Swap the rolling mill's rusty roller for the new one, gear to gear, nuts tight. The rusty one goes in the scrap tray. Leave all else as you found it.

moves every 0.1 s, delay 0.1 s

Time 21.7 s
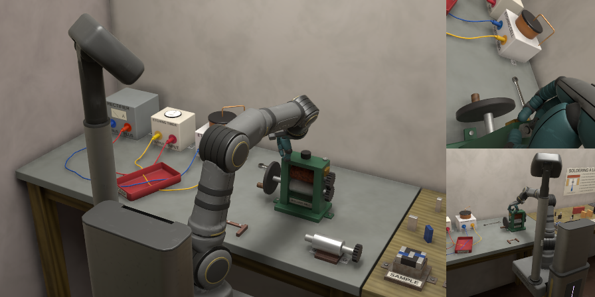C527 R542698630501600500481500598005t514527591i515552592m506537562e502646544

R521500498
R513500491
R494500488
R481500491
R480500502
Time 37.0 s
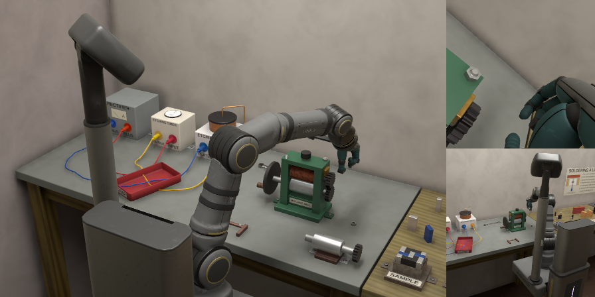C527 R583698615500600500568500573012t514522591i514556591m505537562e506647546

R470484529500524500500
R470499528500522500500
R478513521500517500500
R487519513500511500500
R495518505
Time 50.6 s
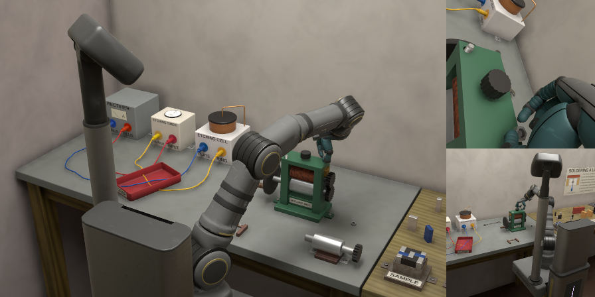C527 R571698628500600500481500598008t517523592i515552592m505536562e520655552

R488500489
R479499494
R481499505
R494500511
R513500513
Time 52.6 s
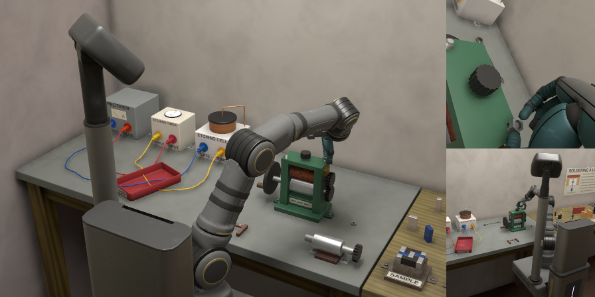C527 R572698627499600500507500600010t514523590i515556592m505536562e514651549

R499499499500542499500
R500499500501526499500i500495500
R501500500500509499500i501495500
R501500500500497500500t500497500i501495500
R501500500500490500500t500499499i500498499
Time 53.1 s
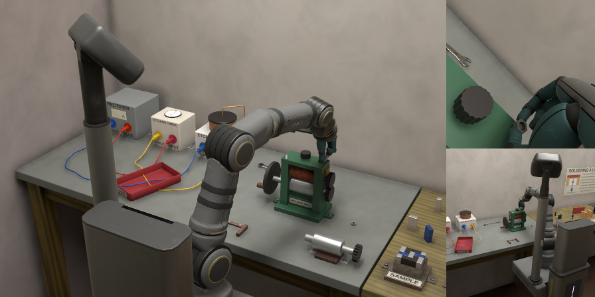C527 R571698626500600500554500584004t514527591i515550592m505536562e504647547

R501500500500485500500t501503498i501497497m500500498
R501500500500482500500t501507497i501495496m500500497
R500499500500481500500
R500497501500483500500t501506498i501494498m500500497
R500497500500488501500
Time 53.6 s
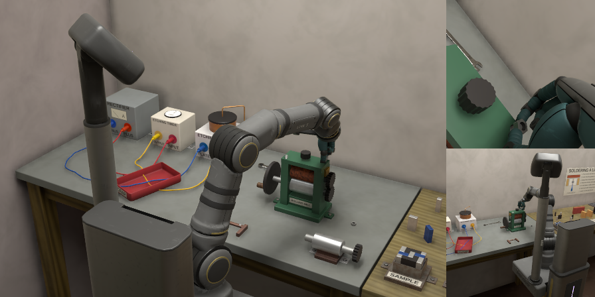C527 R571698626500600500540500592003t515527589i516548591m505537560e507648547

R500497501500493500500t501506498m500500497
Rt501507498i501493497
hold
Rm500500498
hold
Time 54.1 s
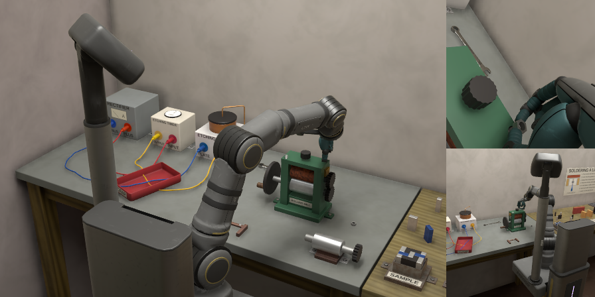C527 R571697627500600500526500596002t515528590i516548592m505537556e509649548

hold
R501498499m500501498
R501495499
R501490500
R502486499
R511485491500498501500
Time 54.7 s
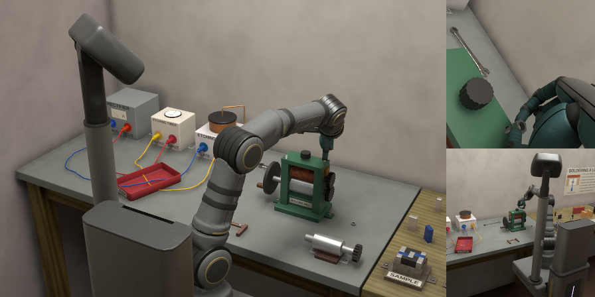C527 R571695627500600500527500596003t515528590i516548592m505538553e509648548

R522488482500496501500
R534500472500495501500
R540515468500494500500
R541533466500493500500
R540546467500492500500
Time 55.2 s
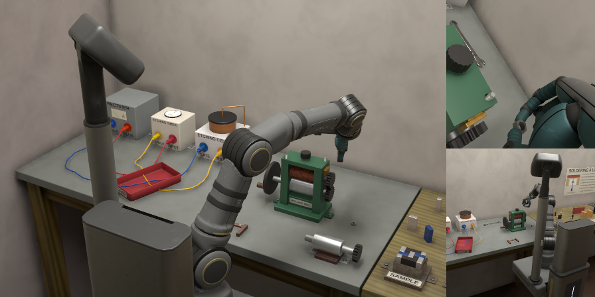C527 R580694619500600500522500598003t515528590i516548592m505538553e514650548

R537555469500492500500
R534560472500492500500
R531563475500492500500
R527565478500492500500
R522562482500493500500
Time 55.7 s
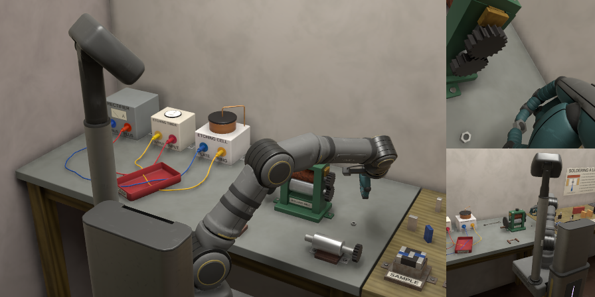C527 R596718606499600500510500600003t515528590i516548592m505538553e526657546

R516556486500494499500
R510545492500496499500
R505534496500497500500
R502522499
R501513500500499500500
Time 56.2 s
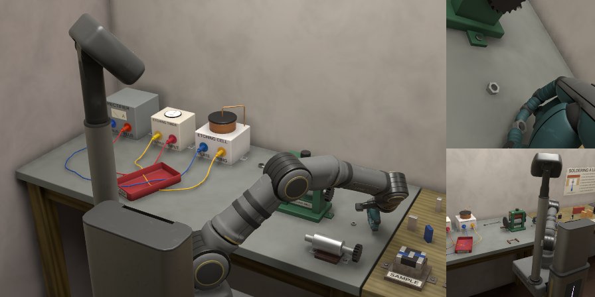C527 R601737601500600500503500600003t515528590i516548592m505538553e536665546

R500506500
hold
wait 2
Rt500503499i500497499
Rt500500501i500499500
Rt500499500i500501500
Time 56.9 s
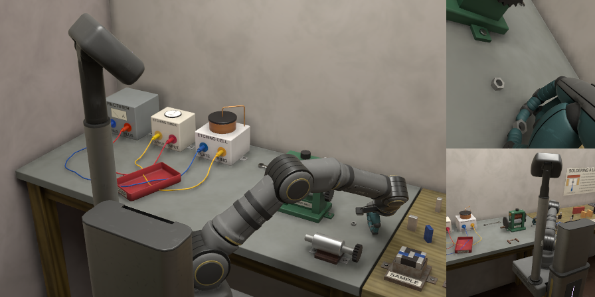C527 R601739602500600500502500600003t515527590i516548591m505538553e537666546

Rt500498500i500502500
Rt500497500i500503500
R500503500t500497501i500503501
Rt500494501i499508501m500499503
Rt499494501i498509501m500499506
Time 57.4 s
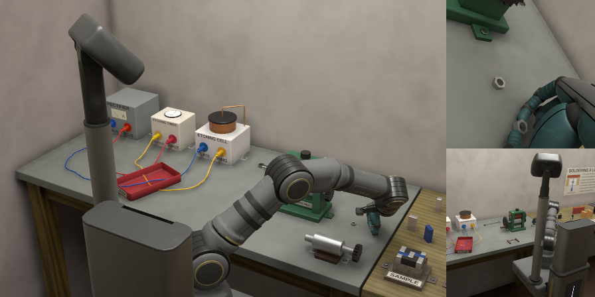C527 R601740601500600500502500600006t515525589i516549590m505538553e537666546

Rt500494502i498510502m500499506
Rt500495502i498507502m500500505
R500498500t500498502i499504502m500500504
R501489500t500500501i500500501
R499476501500502500500t500504499i500496499m500500499
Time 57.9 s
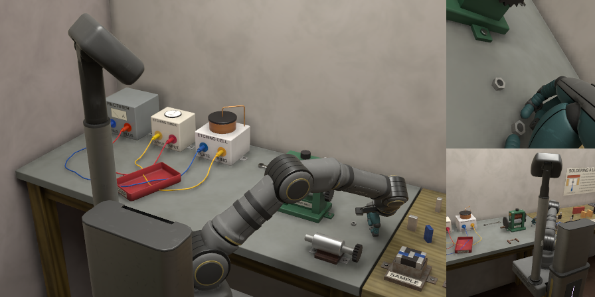C527 R601739601500600500502500600014t514521590i514557590m505536561e537666546

R495461503500505500500t500507498i501492498m500500497
R488450507500509500500i501493498
R481443511500512500500t500499501i499502502m500500503
R475440516500513500500i499505502m500500502
R470440518500514500500m500500502
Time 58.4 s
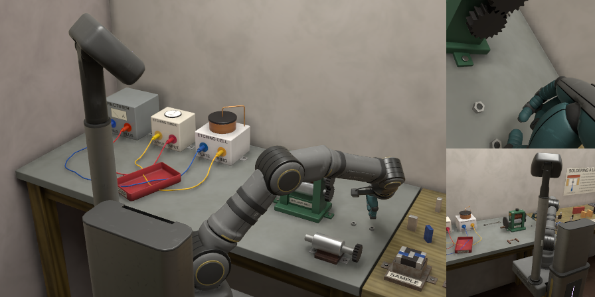C527 R599725603500600500510500600005t514526589i515552590m505536560e530659546

R466443520500514500500m500500501
R463445522500514500500t500499500
R461447524500514500500
R459450526500514501500
R456454527500513501500
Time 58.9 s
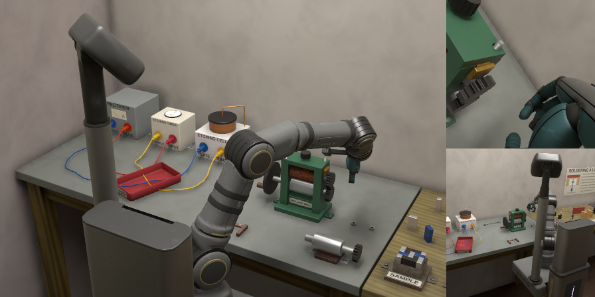C527 R585702611500600500529500596011t514523590i514556592m505536562e513649545

R453460529500513501500
R451471530500513500500
R452486529500512500500
R458500526500511500500
R468508520500508500500
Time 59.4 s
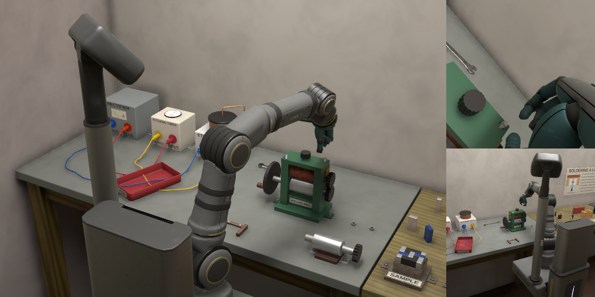C527 R568687622500600500545500589011t514523590i514556592m505536562e501645543

R479510513500506500500
R489506507
hold
hold
hold
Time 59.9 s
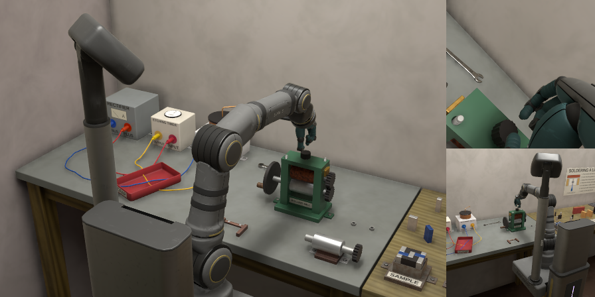C527 R557689628500600500553500585011t514523590i514556592m505536562e498645543

hold
hold
hold
R502501500
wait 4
Rt500499501i500501502m500500501
Rt501495507i499508509m499501510
Rt501486512i500520513m498510527
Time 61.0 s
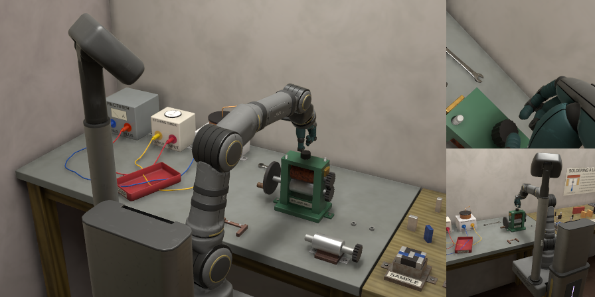C527 R557690628500600500553500585011t514523591i514557592m505536562e498645543

Rt500475512i501525510m498535539
Rt500476507i503520504m499546532
Rt499481501i504510500m500537514
Rt498491499i503505499m501519502
Rt498496499i502503499m500512499
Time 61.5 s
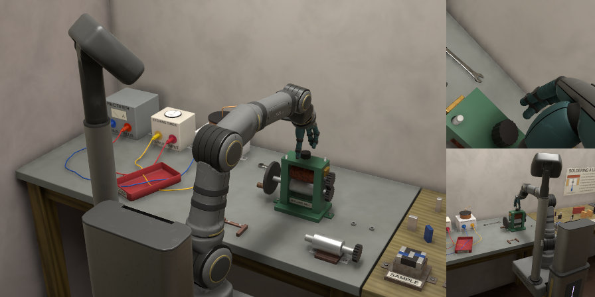C527 R557690628500600500553500585076t515494605i516586605m503578606e498645543

Rt499498499
hold
hold
R500505500t500507501i500495500m500494500
R500510500m500489500
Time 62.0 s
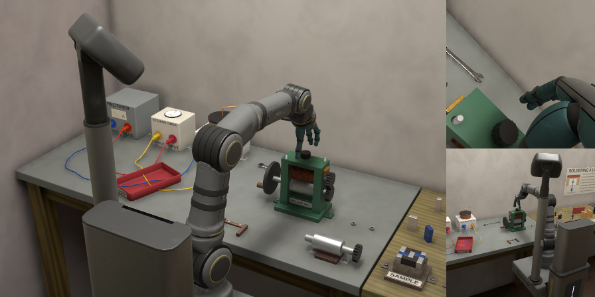C527 R557690628500600500553500585081t513489603i518588605m503589605e498645543

R500515500i500497500m500495500
R501517501i500501499m500495500
R501517500i500503498m500497500
R501515500t500502499
R500511500t500502499i500508498
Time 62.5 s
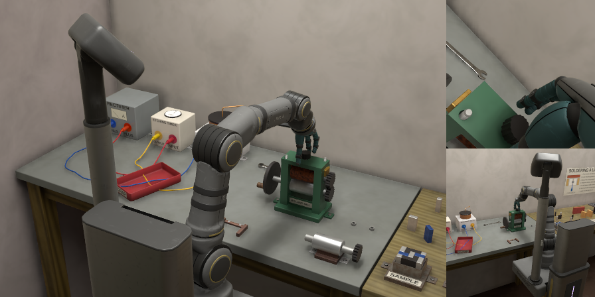C527 R557695629500600500553500585070t513497605i518579607m503580605e498645543

R501507500t500502500i500505498m500498500
Rt500511501i500497500m500496500
Rt500501500i500499499m500501500
Ri500497499m500501500
Rt500499499i500498499m500499500
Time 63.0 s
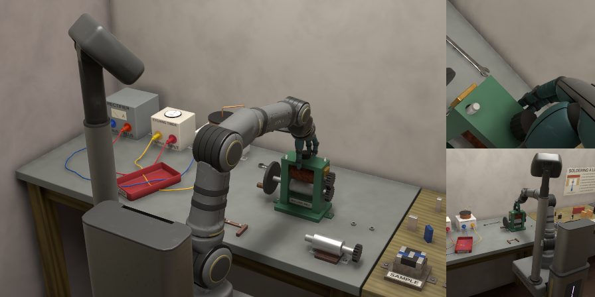C527 R557698628500600500553500585062t513504605i517580606m504576605e498645543

Rt500504500i500495500m500495500
Rt500505500i500494500m500495500
Rt500506500i500494500m500495500
Ri500495500m499500500
Rt500501500i500499500m500499500
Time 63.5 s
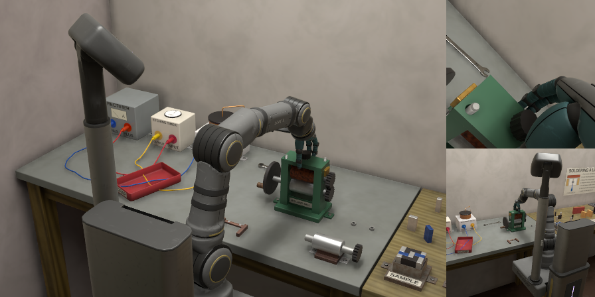C527 R557698628500600500553500585055t513506604i517574605m503574605e498645543

Rt500511499i500492500m500496499
Rt501522497i500486499m501492499
Rt502528495i500481498m500489498
Rm500490499
Rt502529495i499480498m500488499
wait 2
R500497500
R500494500
R500488500
R500482500
R500476500
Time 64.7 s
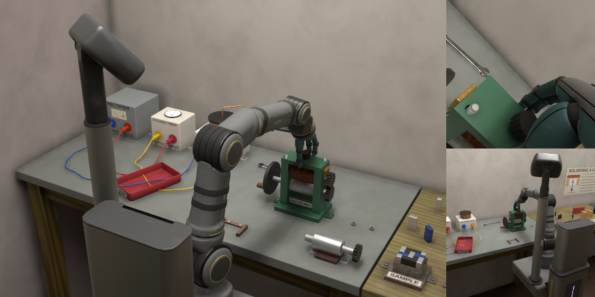C527 R557698629500600500553500585052t513508605i517572605m503572606e498645543

R502472499
R513474498
R527476495
R545481493
R558483490500499500500
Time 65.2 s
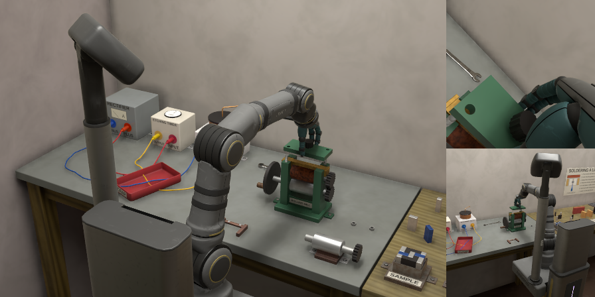C527 R560688628500600500553500585052t513508605i517572605m503572606e499645544

R566488489
R569494488
R568506489
R564518489
R554535491
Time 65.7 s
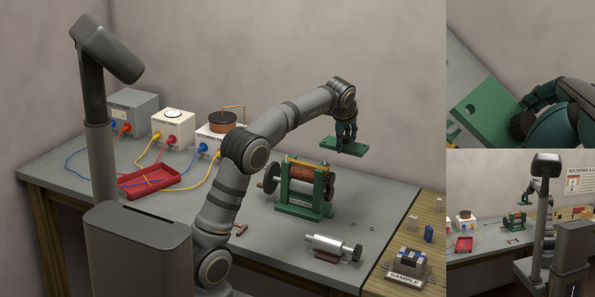C527 R583685624500600499553501585052t513508605i517572605m503572606e515652551

R542548493
R528559495
R517565497t500530494
R510568498500499500500
R505568499
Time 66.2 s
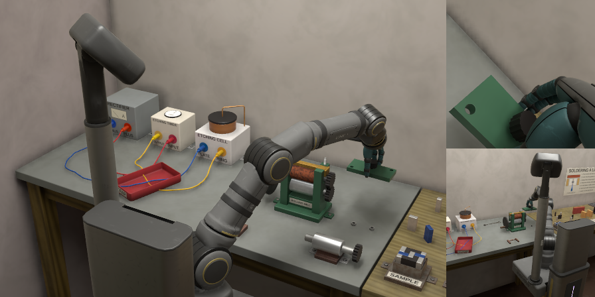C527 R603705621500600500553500585052t513508605i517572605m503572606e526660554

R503562499
R501554499
R500541499
R499529499
R499517499
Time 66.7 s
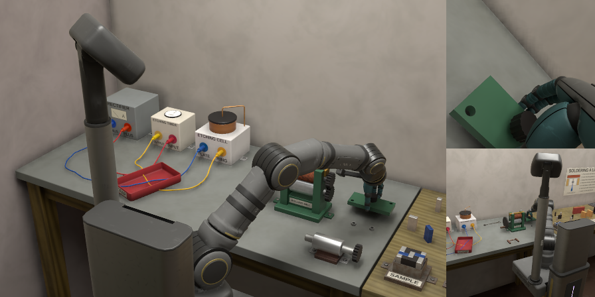C527 R604729621499600500552501586052t512508605i517572605m503572606e531663555

R499509500
R499503500
hold
R500500500500500500500
Rt503530494
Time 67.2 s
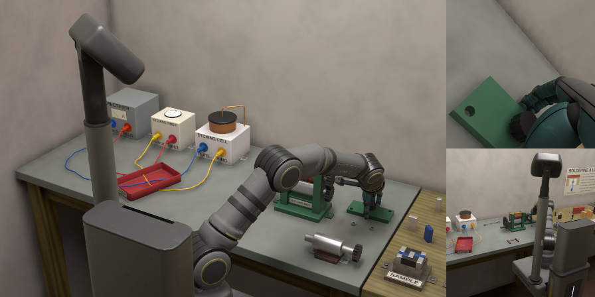C527 R604735621500600500552500585052t512508605i517571605m503572606e532664555

hold
hold
R500501500t500515498i500490499m500495499
Rt499500500i500499500m500500501
Rt499499500i500501500m500501500
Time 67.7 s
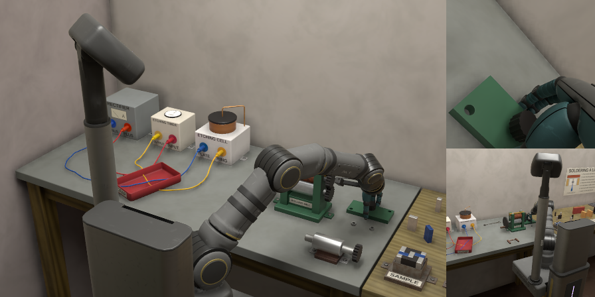C527 R604736621500600500552500585052t513507605i517572605m503572605e532664555

Rt499499500i500502500m500502500
Ri500503500m500503500
R500501500t500499500i500503500m500504500
Rt500492500i500510500m500510501
Rt500491499i500512499m500513500
Rt500495500i500507500m500513500
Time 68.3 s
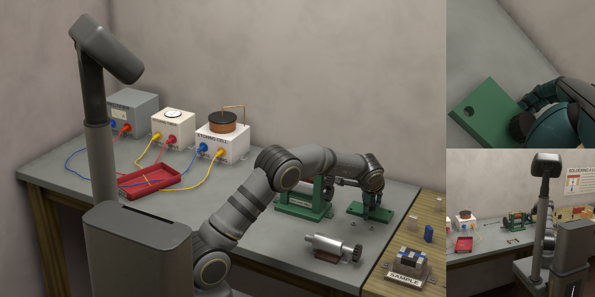C527 R604736621500600500552500585062t512502605i517577606m503575605e532665555

Rt500499500i500499500m500510499
R500497500t500507500i501493500m500493500
R499490500t500512500i501489500m500488500
R495478501t500512500i500489500m500487501
R489465502t500512500i500489500m500488500
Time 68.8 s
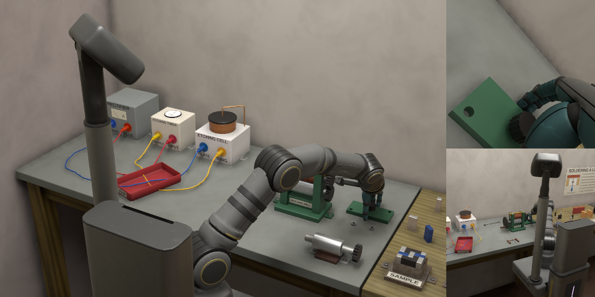C527 R604735621500600500552500585068t512500605i518579606m503582605e531664555

R481454503t500499500i500489500m500488500
R472446504i500490500m500488500
R464443506t501505500i500499500m500501500
R458443507t500502500i500498500m500499500
R453445508t500507500i500498500m500497500
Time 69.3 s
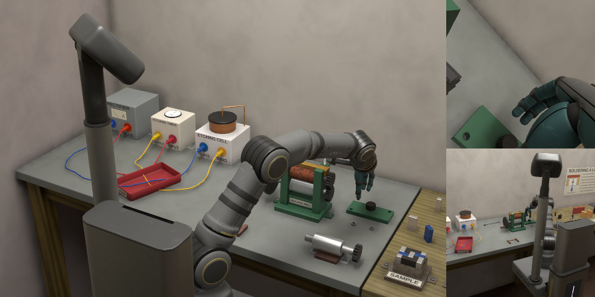C527 R596717622500600500552500585043t512508605i518563606m503564606e523657553

R450448508
R447452508t500505500
R444456509t500502500
R442465510t500505499i500496499m500498499
R439477510t500502500i500500499m500499500
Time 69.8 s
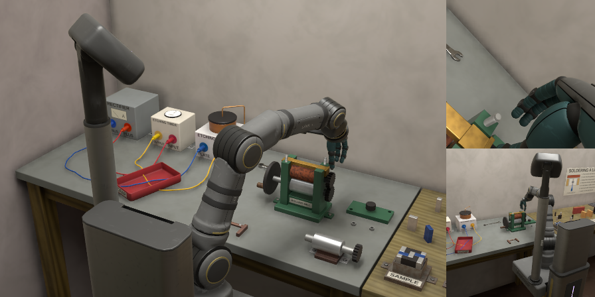C527 R578698625500600500552500585033t513515605i518561606m503561605e508648548

R449496509t500502500i500501500
R467517505m500501500
R486529502
R497530501
R500521500
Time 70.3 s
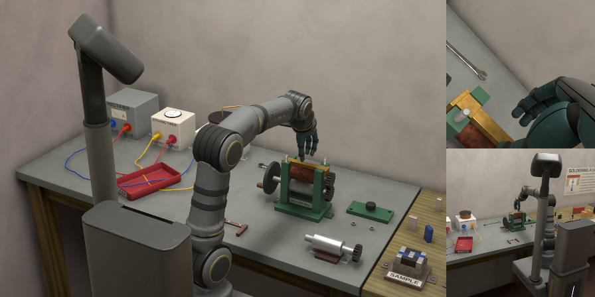C527 R558694628500600500552500585030t513518605i518561605m503560605e498645543

R501513500
R501506500
hold
hold
Rt500503500i500497500m500498500
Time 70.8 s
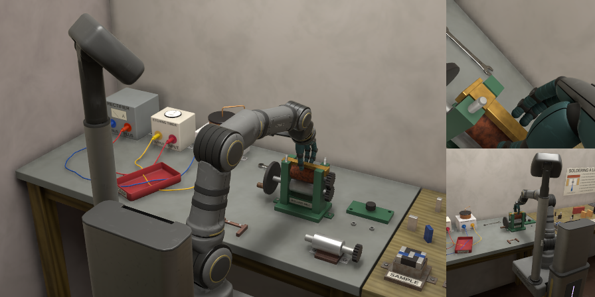C527 R557701629500600500552500585030t513518605i518561605m503561605e499645543

Rt500505500i500495500m500495500
Rt500505500i500495500
Rt500505500i500495500m500495500
Rt500504500i500495500m500495500
Rt500504500i500495500m500495500
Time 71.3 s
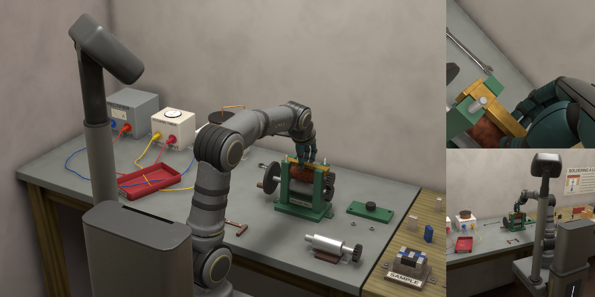C527 R557702629500600500552500585018t513524605i518555605m503555605e499645543

Rt500504500i500495500m500495500
Rt500505500i500499500m500499500
Rt500504499i500497499m500499499
Rt501509496i500493497m500497498
Rt501513495i499490496m500495498
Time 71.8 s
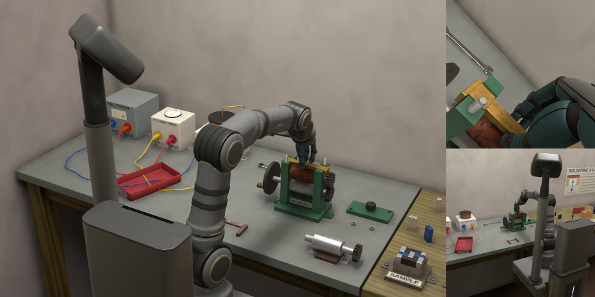C527 R557701629500600500552500585013t513527605i518552606m503552605e499645543

Ri499491497
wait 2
Ri500491497
hold
R500499500
hold
R500498500
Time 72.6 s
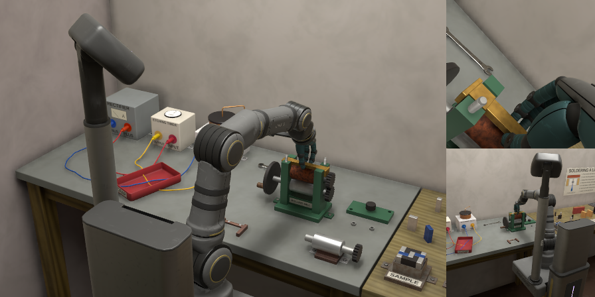C527 R557702629500600500552500585011t513528604i518551605m503552605e499645543

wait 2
R500496500
R500492500
R500486500
R501480499
R501475499
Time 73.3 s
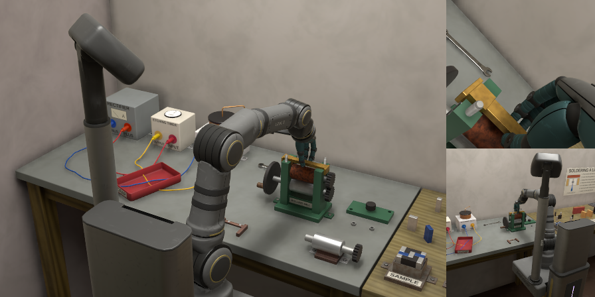C527 R557699629500600500552500585011t513527604i518551605m503552605e499645543

R501472499
R500471500
R502472499
R508477490
R518482479
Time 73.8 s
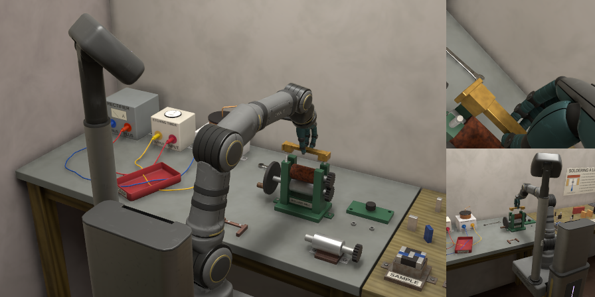C527 R557689628500600500552500586011t513527604i518551605m503552605e498645543

R528486465
R537488455
R541492449
R543497446
R542508447
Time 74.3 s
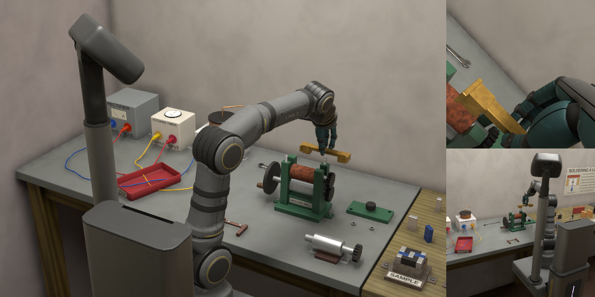C527 R570684613500600500552500586011t513527604i518551605m503552605e498645540

R540520450
R533536458
R526549468
R518559478
R512565486
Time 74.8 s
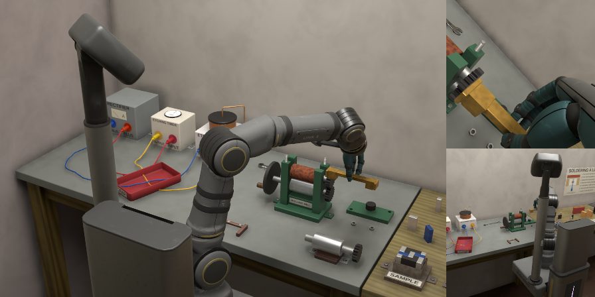C527 R584696595500600500552500586011t513527604i518551605m503552605e501645539

R507567491m501495498
R504567494
R502560497
R501552498
R500539499
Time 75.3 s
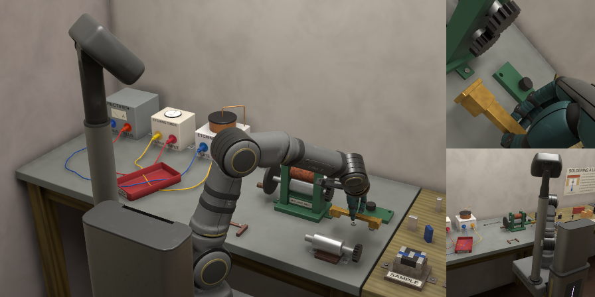C527 R586722592500600500552500586011t513527604i518551605m504552605e507646541

R500528500
R500518500
R500511500
R500505500
hold
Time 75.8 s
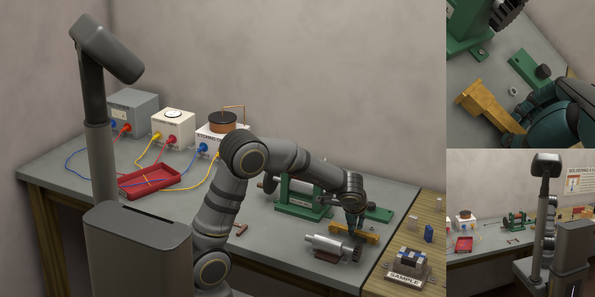C527 R586733592500600500552500585011t513527604i518551605m504552605e512648542

hold
hold
R500500500t501506499i499496499m500497499
Rt499500500i500499500m500499500
Rt500499500i500501500m500501500
Rt500499500i500502500m500502500
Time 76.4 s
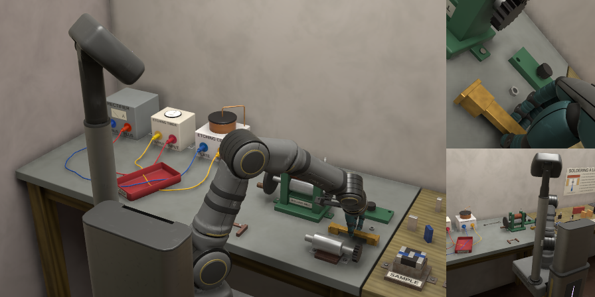C527 R586733592500600500552500585013t513526605i518551605m504552605e512648542

Rt500499500i500503500m500503500
Rt500498500i500503500m500503500
Rt500493500i500507500m500507500
Rt500494500
hold
Rt500498500
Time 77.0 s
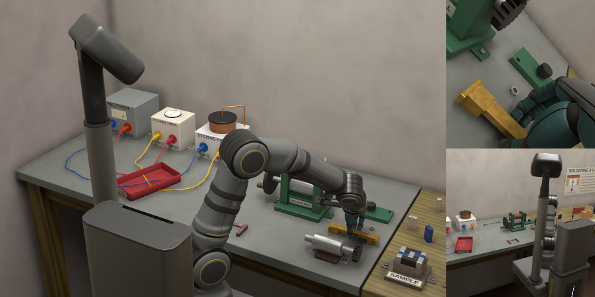C527 R586733592500600500552500585024t513521605i518558605m504558605e512648542

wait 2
R500494500
R500484500
R499471502t500495500i500505500m500505500
R497460505t500489500i500511500m500510500
R494451510t500488500i500512500m500511500
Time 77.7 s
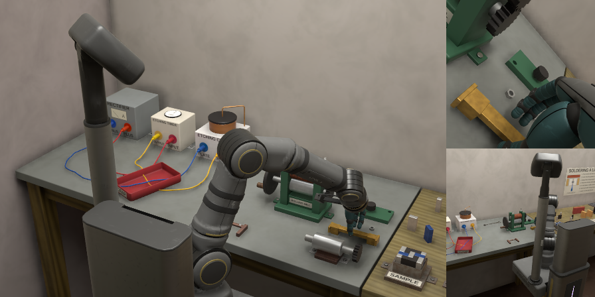C527 R586729592500600500552500585032t512517605i518561606m504562605e510648542

R490444515i500508500
R485441520
R482441524
R479442528
R477444531
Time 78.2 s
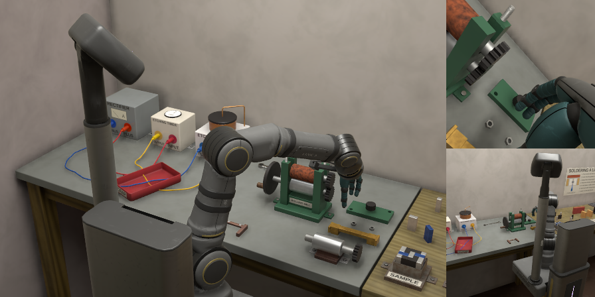C527 R582708598500600500552500585054t512506605i518573606m504572605e502645539

R475448534
R473455536
R470467540
R468484543
R467500544
